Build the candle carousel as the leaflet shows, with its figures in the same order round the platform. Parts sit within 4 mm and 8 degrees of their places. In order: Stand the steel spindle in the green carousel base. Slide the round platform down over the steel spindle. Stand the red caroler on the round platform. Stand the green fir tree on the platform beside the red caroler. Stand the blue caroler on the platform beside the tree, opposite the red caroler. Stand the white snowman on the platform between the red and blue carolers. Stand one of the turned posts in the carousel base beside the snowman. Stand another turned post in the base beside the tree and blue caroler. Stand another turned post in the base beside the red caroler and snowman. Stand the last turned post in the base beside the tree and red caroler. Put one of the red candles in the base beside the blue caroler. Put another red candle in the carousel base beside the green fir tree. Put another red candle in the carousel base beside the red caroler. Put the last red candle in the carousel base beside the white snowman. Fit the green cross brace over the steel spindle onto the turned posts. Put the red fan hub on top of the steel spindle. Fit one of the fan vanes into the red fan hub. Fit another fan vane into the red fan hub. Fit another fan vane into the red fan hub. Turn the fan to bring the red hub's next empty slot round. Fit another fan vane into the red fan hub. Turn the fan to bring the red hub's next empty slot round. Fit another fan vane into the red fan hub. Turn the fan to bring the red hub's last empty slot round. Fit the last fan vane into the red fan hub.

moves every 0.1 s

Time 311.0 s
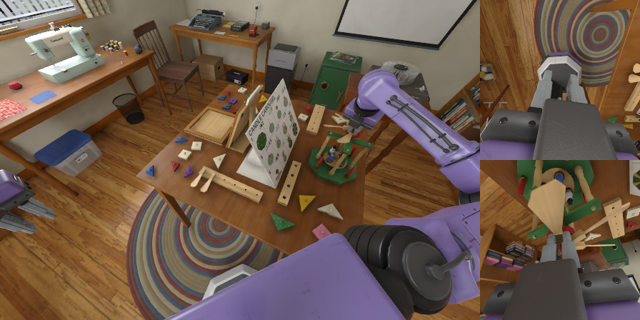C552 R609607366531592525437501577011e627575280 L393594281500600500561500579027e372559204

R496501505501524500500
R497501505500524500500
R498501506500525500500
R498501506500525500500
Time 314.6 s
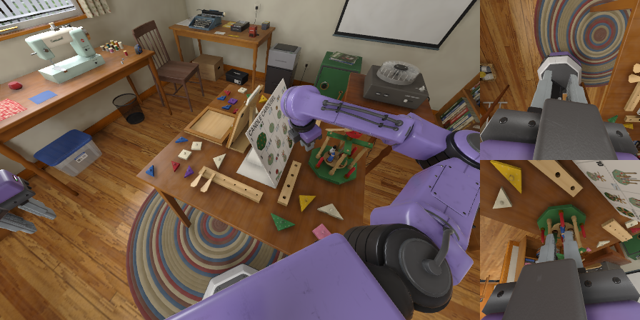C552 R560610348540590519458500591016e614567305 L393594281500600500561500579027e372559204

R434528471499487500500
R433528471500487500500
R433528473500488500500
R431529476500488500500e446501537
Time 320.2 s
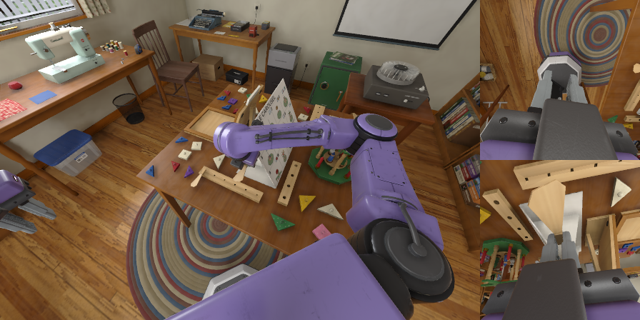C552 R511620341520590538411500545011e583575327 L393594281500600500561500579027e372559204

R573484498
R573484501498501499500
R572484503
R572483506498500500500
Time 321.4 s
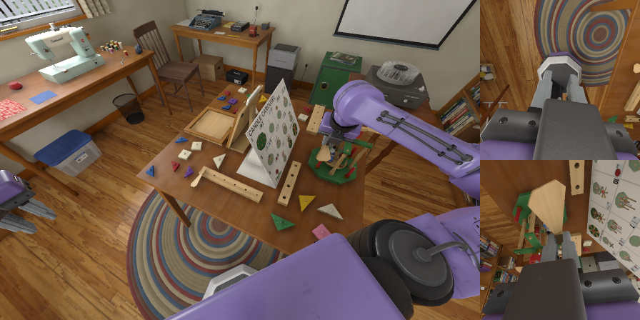C552 R581602349519592533411502545011e628570277 L393594281500600500561500579027e372559204

R566484530499500500500
R564486534499500500500
R561490536499500500500
R554498535499500500500
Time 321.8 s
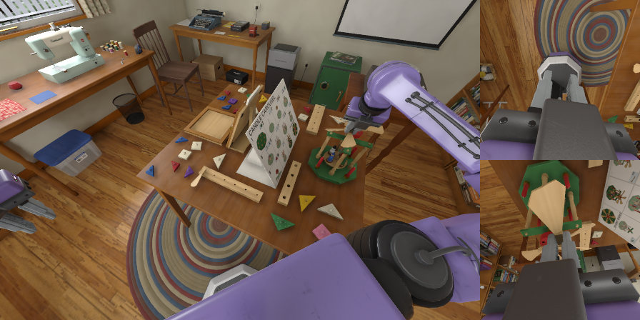C552 R601598359518593532411502545011e629571273 L393594281500600500561500579027e372559204

R545506530499500499500
R530513521
R517515513
R507512507500500500500
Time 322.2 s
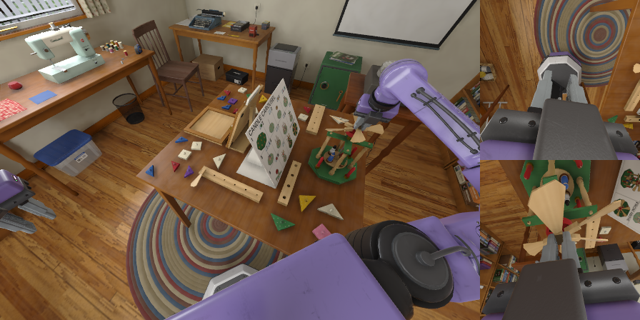C552 R610601365519593531411503545011e629572274 L393594281500600500561500579027e372559204

hold
hold
hold
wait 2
R500503501500500501500
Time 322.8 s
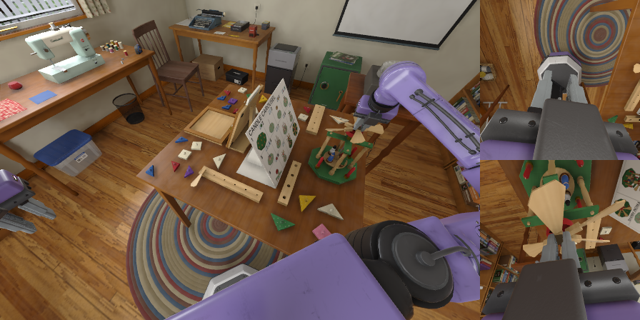C552 R611602365518593531411502545011e629572274 L393594281500600500561500579027e372559204

R500505501500500502500
R500507500
R500507500500500502500
R500508500
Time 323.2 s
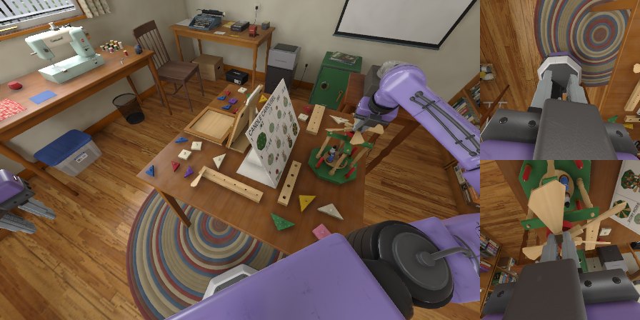C552 R611603365516594531411501545011e629572273 L393594281500600500561500579027e372559204

R500508501
R499509501
R499509501
R499508501
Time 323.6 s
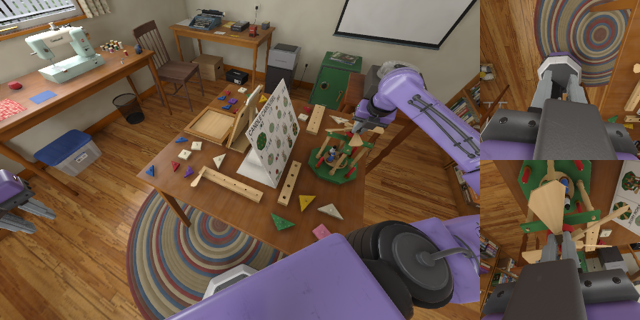C552 R611606365516594531411500545011e629572273 L393594281500600500561500579027e372559204

R500507501
R500506501
hold
hold
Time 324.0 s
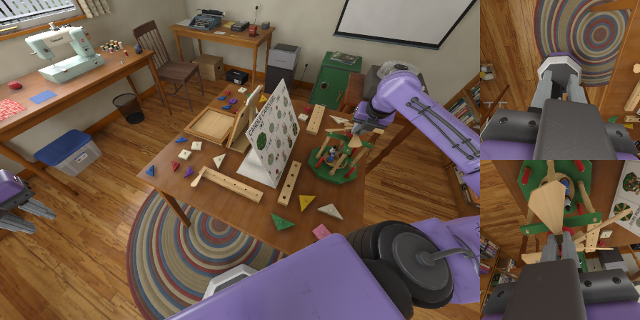C552 R611607365516594531411500545011e629572272 L393594281500600500561500579027e372559204

hold
hold
R498501502500504500500
R498500502501509499500
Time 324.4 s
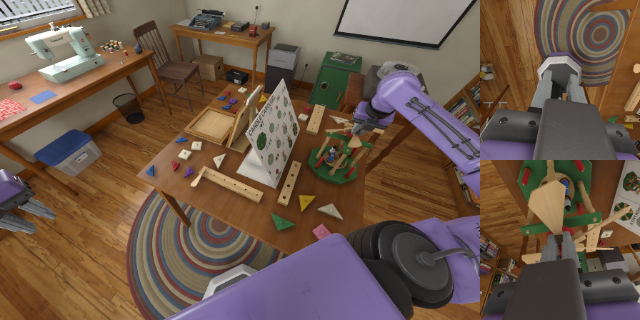C552 R611607365516594531411500546011e629572272 L393594281500600500561500579027e372559204

R496501503502515498500
R496501503503519498500
R495502504503522498500
R496501504503524498500
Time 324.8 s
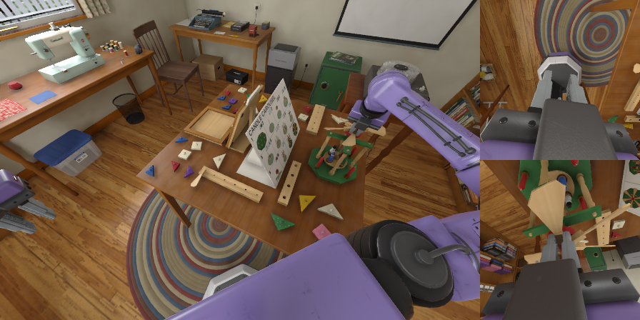C552 R610607365525592530423500563011e628572275 L393594281500600500561500579027e372559204

R496502505502524498500
R496502505501524499500
R496502505500524499500
R496501505500524500500
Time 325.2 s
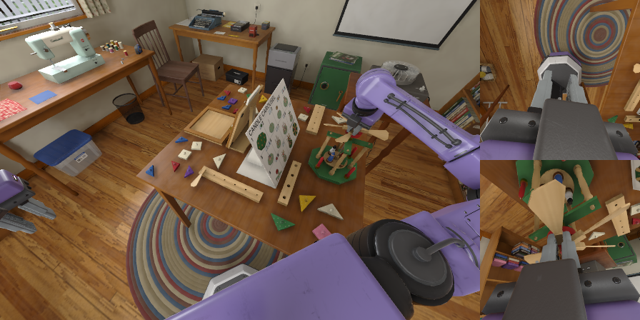C552 R609607366533592523442500581011e627571281 L393594281500600500561500579027e372559204

R497501506500524500500
R497501506500524500500
R497502506500524500500
R498501506500524499500
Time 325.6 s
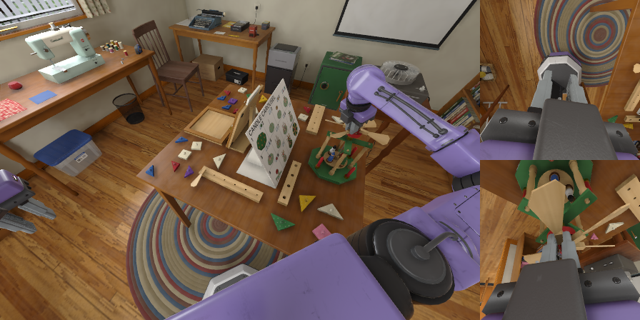C552 R608607368537592514465500594011e624570288 L393594281500600500561500579027e372559204

R498501506500525499500
R499501506500524500500
R499501506500521500500
R499501505500518500500
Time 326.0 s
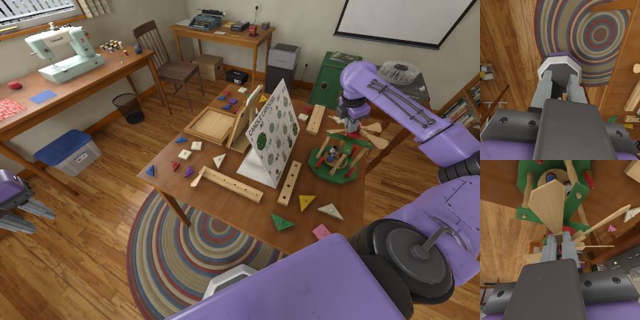C552 R608607369540592504489500599011e621570294 L393594281500600500561500579027e372559204

hold
hold
hold
R500501502500501500500
hold
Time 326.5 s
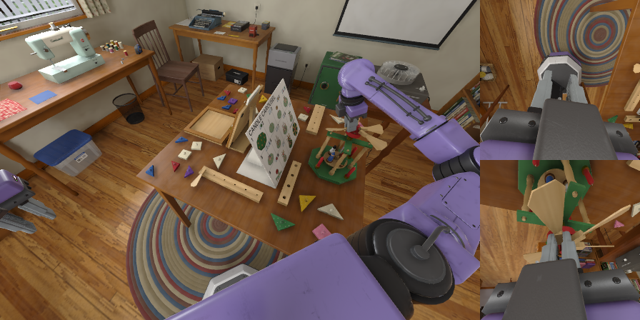C552 R608607370540592501497500600011e620570296 L393594281500600500561500579027e372559204

hold
hold
R499502501500500500510
R499502501500500500505
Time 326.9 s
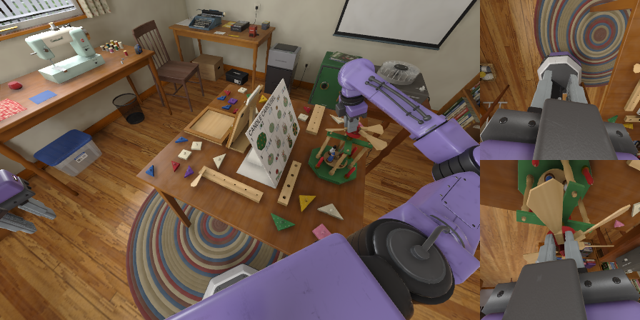C552 R608607370540592501497500600021e620570296 L393594281500600500561500579027e372559204

hold
hold
R500500501
R500495501
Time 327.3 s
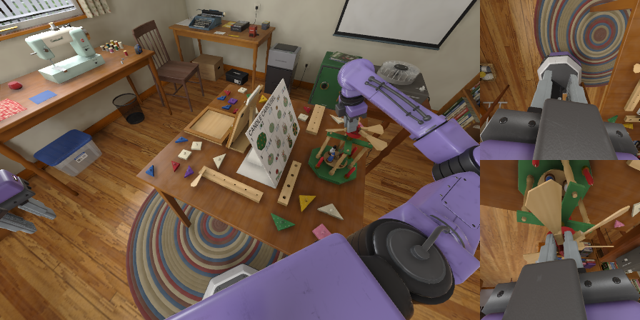C552 R608607370540592501497500600016e620570296 L393594281500600500561500579027e372559204

R499488501500499500500
R495478497500495500500
R489471491500491499500
R477475479500488499500
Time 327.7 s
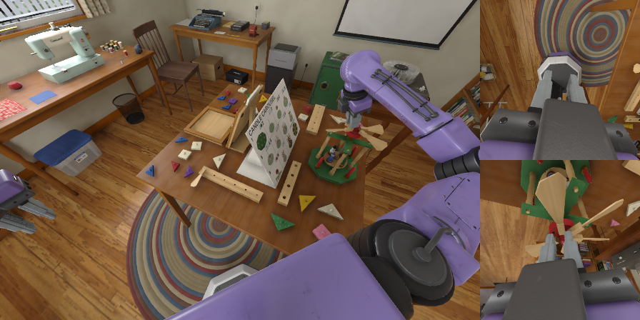C552 R606600368540591503492500600016e620570296 L393594281500600500561500579027e372559204

R465484467500486499500
R455498457500486499500
R450510453500487499500
R447519453499487499500
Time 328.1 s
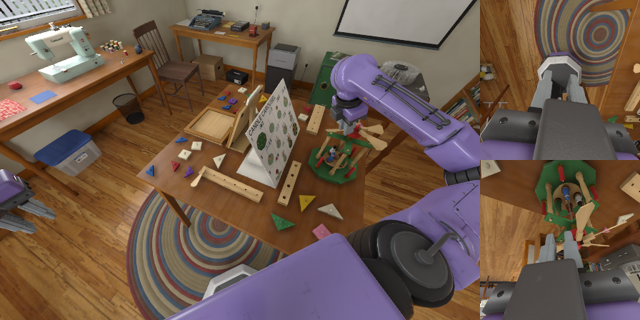C552 R592598355541591511477499597016e623570291 L393594281500600500561500579027e372559204

R444524456499487499500
R440527460499486499500
R437529465499486499500
R434530470499486500500
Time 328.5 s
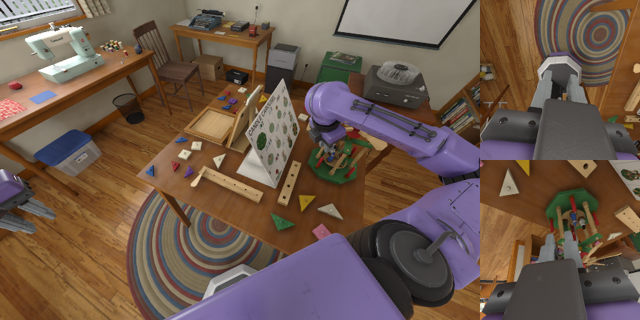C552 R574605343540590517463499593016e622570292 L393594281500600500561500579027e372559204

R432530475499487500500
R430530480499488500500e471506542 Le500503493
R429531483499488500500e463507548
R428531486499488500500e456505549
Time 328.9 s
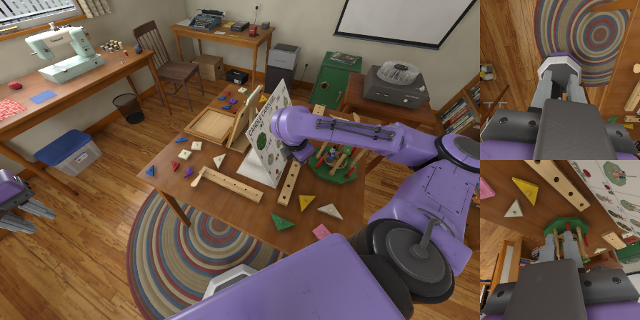C552 R555613337539590521452500588016e614571306 L393594281500600500561500579027e372559204

R427531489500488500500e449498548 Le501501494
R427530493500488500500e442496546
R427530496501488500500
R427530501501488500500
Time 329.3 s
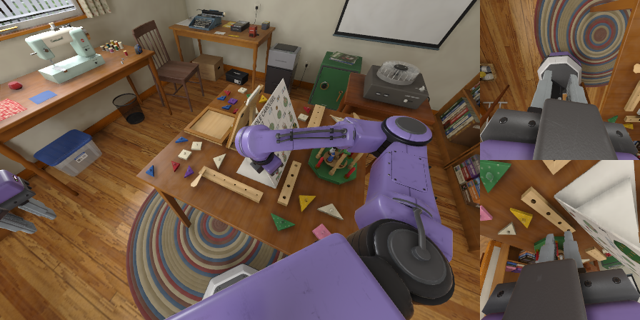C552 R530623334536589527440501580016e596572321 L393594281500600500561500579027e372559204

R426530504500487500500
R426530508500486501500e434521522
R426530512500486501500e438525516
R427530516501486501500e439531509
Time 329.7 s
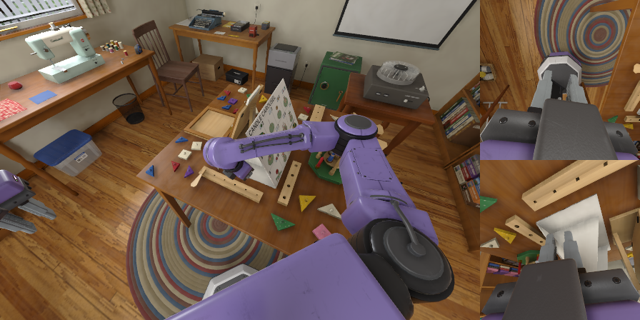C552 R511630336533589531431501572016e575577330 L393594281500600500561500579027e372559204

R427529521501486501510e440533503
R428528525501487500500e443534498
R430528529501487501500
R432527533501487501500
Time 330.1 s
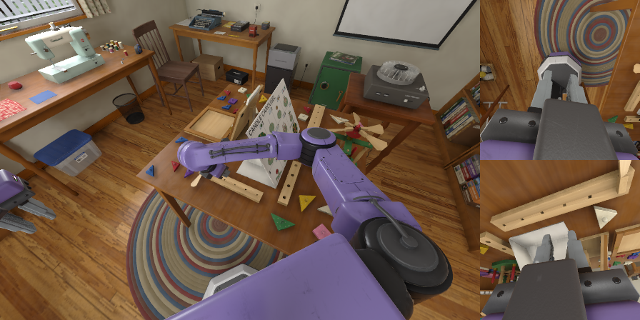C552 R488638343529589535422501562026e555587330 L393594281500600500561500579027e372559204

R435526536501487501500e449529485
R441523535501487500500e454522484
R450520532502489500500e460515485
R462516525502491501500
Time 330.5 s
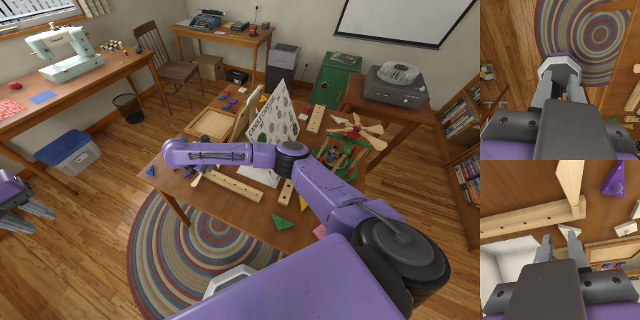C552 R469646355525588539414502551026e539595325 L393594281500600500561500579027e373559204

R473512518
R484508512501496501500
hold
R496503504
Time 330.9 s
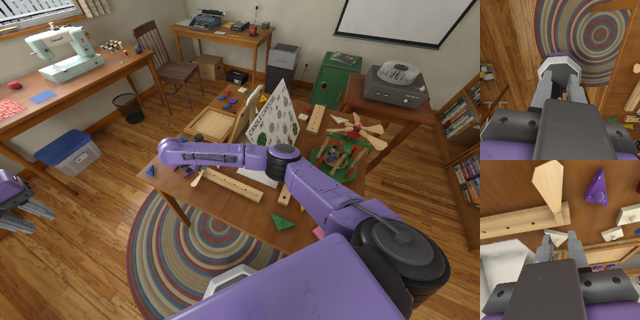C552 R464648358523588541412501547026e533596323 L393594281500600500561500579027e372559204

hold
hold
hold
R499507502
R499512502
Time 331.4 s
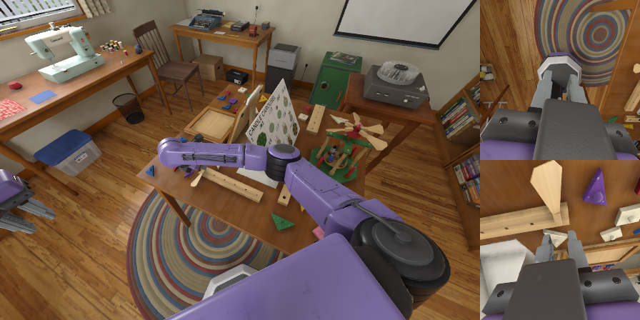C552 R463648358522588542412500547026e533596323 L393594281500600500561500579027e372559204

R499521502
R499526502e502510496
R499526502e502511496
R499521501
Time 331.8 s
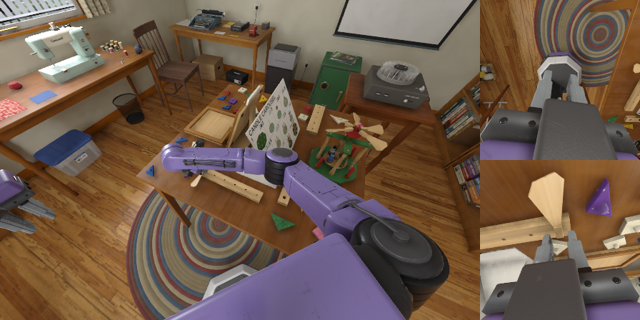C552 R463655358522588541412500547026e532598322 L393594281500600500561500579027e372559204

R499513501500500501500
R499508501
hold
hold
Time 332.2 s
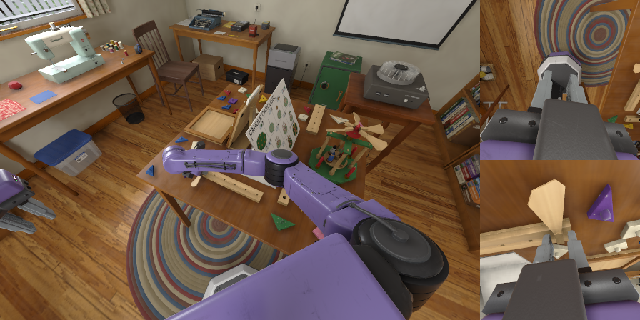C552 R463657358522588542412500547026e532600322 L393594281500600500561500579027e372559204

hold
R499502502500500500481
hold
hold
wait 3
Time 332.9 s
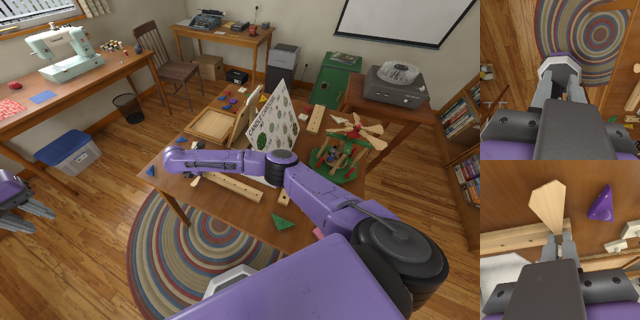C552 R463657358522588542412500547011e532600322 L393594281500600500561500579027e372559204

R499496501
R500488501
R504475499499500500500
R511465497e519489511
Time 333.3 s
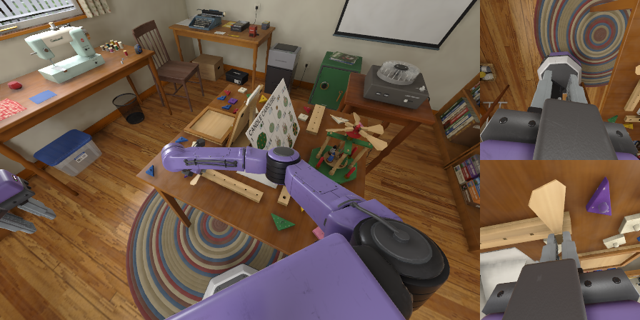C552 R464652358521588542412499547011e533598322 L393594281500600500561500579027e373559204

R525458492498500500500
R540457488498500500500
R553461484498500500500
R561466481e565479515
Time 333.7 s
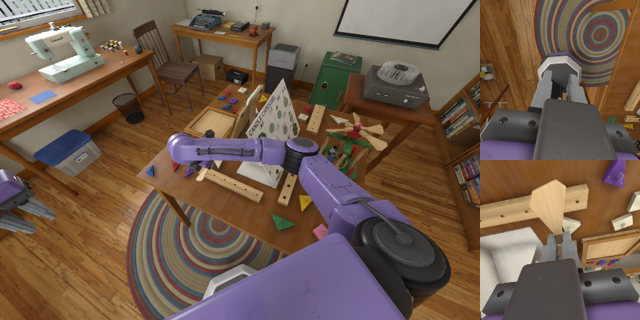C552 R476639354520589541411499546011e545594327 L393594281500600500561500579027e372559204

R566472479e568479510
R568476478498501499500e569478505
R569479477497501500500e570477499
R569481477e571478493
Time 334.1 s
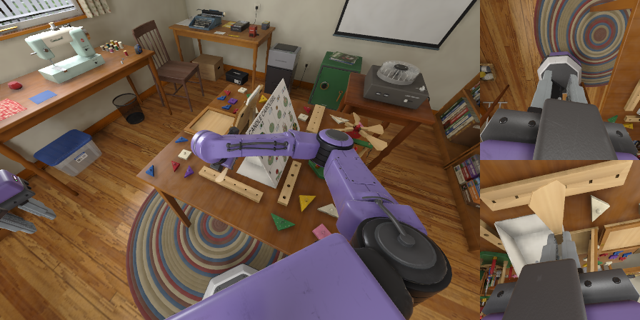C552 R497630347519590540411498546011e566588329 L393594281500600500561500579027e372559204

R570480479
R571481480498500499500
R571480484498500499500
R572480487497500500500e573479463
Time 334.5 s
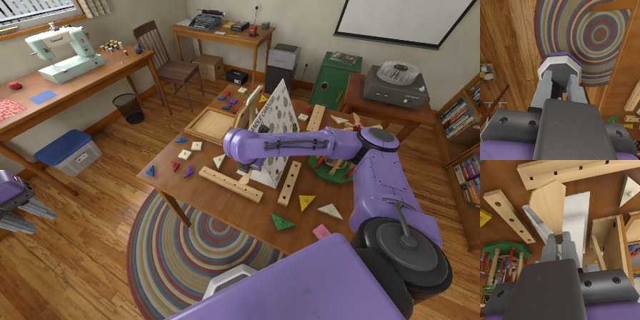C552 R518624340519590538411499546011e588582324 L393594281500600500561500579027e372559204

R572480492e575482453
R573480497498500500500
R573479502498500500500
R572479507
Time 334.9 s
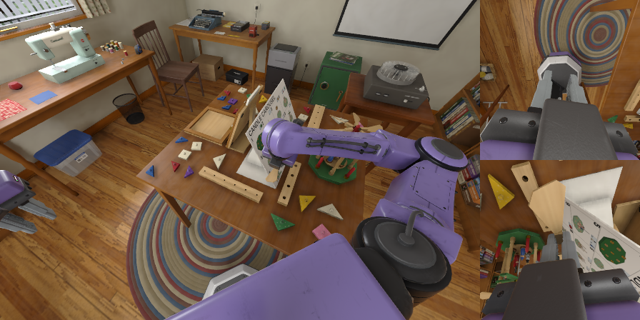C552 R541617339518591536411499546011e610577309 L393595281500600500561500579027e372559204

R571478512498500500500
R570478516
R569479521
R568479525499499500500
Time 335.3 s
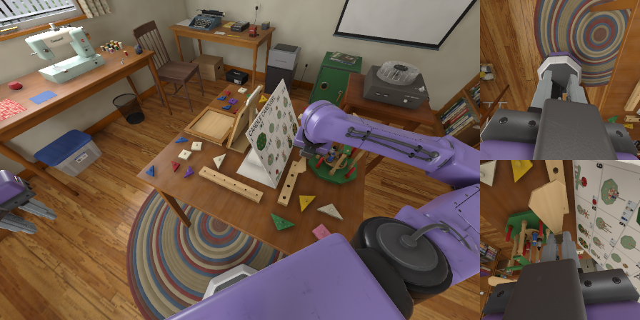C552 R563610344518592535411500546011e624569288 L393595281500600500561500579027e372559204

R567479528
R567479531499500500500
R566480531499500500500
R566481532499500500500
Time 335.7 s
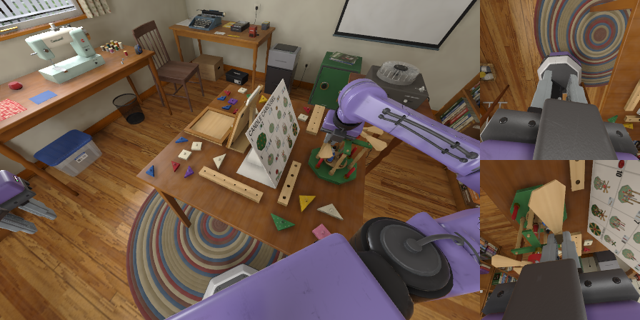C552 R581604352517593534411500545011e628567275 L393595281500600500561500579027e372559204

R566483532499500500500
R565486532499500501500
R560493529e502500488
R551501525499500500500
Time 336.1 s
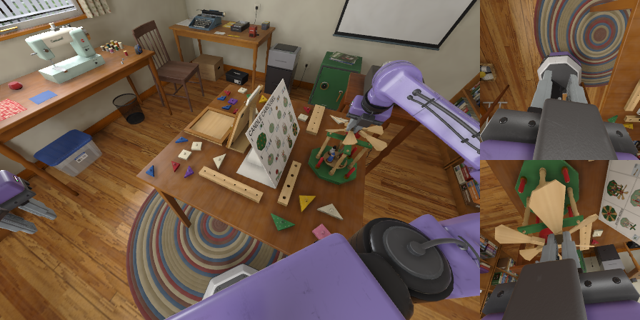C552 R604599362515593532411499545011e629567272 L393595281500600500561500579027e372559204

R536508517
R521511511
R510510506
R503507503500500500500
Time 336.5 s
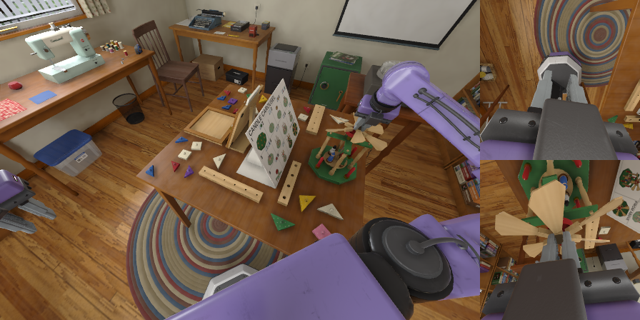C552 R611602365516593532411500545011e629567272 L393594281500600500561500579027e372559204

hold
hold
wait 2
R500503501500499501500
R500504501
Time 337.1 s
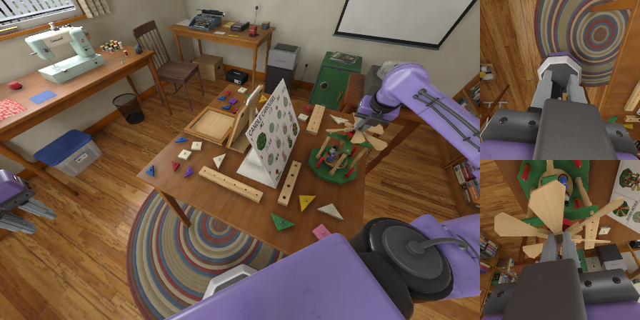C552 R611602365515594532411499545011e629567272 L393594281500600500561500579027e372559204

R500506501
R500507501501500501500
R499508501
R499508501
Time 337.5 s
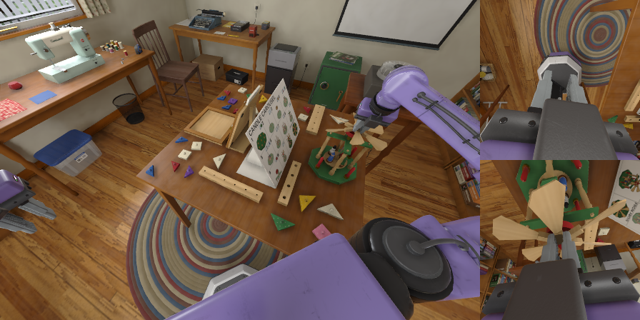C552 R611604365514593533410498545011e629568271 L393594281500600500561500579027e372559204

R500508501
R500508501
R500509501
R500502502 B500500500
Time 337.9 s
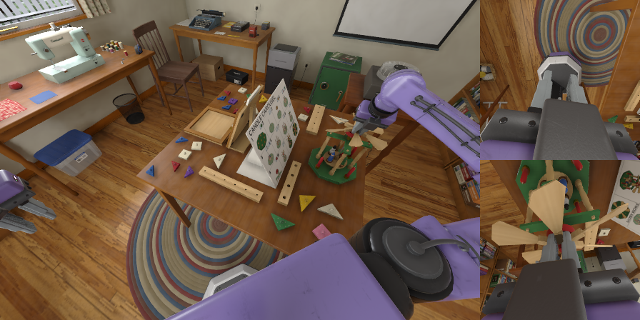C552 R611606365514593533411498545011e629568270 L393594281500600500561500579027e372559204

hold
hold
hold
hold
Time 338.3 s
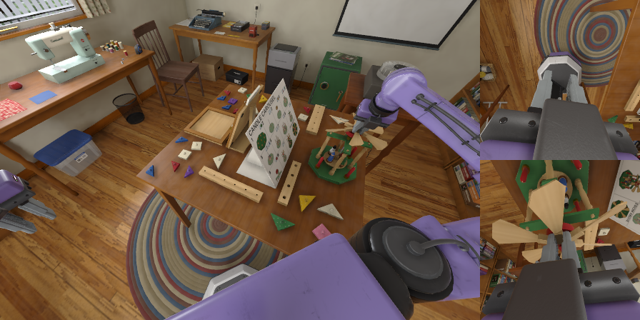C552 R611605365514593533411498545011e629568271 L393594281500600500561500579027e372559204

hold
hold
R500503501
R499505501499499500500
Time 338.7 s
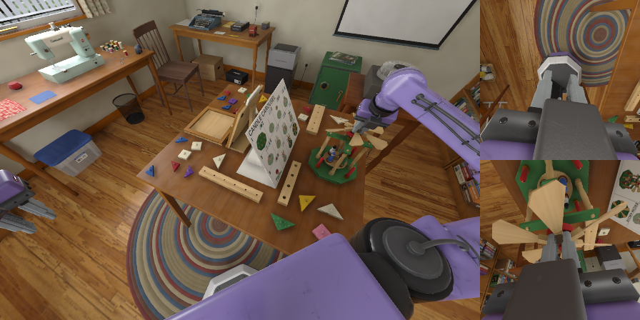C552 R611605365514593533411498545011e629568271 L393594281500600500561500579027e372559204

R500506501
R500507502
R500506502499500499500
hold
